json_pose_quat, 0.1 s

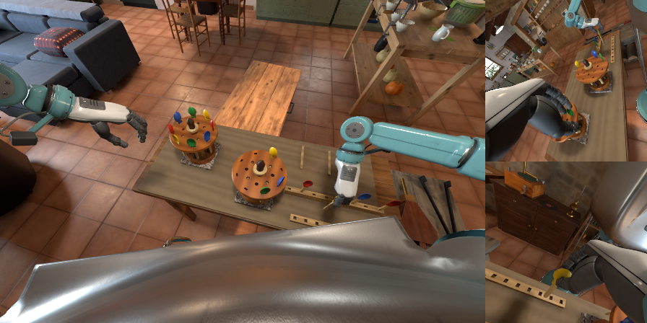R 230 -344 263, -13 -22 -97, -85 52 -1, 6, tips 15 36 125, 22 56 126, 4 58 125. L 407 249 425, 0 0 -100, -39 92 0, 28, tips 15 -25 125, 22 -68 126, 4 -68 125. Base. Camera 86 -9 782, 52 -7 -85, -13 -99 0
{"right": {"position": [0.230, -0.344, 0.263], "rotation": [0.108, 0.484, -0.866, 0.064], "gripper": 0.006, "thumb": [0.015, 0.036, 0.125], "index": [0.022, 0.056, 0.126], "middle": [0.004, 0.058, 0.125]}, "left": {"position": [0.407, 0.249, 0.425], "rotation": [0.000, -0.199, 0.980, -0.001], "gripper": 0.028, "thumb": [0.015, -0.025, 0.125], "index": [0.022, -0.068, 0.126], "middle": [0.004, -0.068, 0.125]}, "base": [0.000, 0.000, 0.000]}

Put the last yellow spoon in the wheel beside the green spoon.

{"right": {"position": [0.229, -0.293, 0.283], "rotation": [0.110, 0.469, -0.874, 0.056], "gripper": 0.000, "thumb": [0.017, 0.050, 0.120], "index": [0.021, 0.047, 0.123], "middle": [0.004, 0.054, 0.123]}, "left": {"thumb": [0.015, -0.024, 0.125], "index": [0.021, -0.068, 0.126]}}
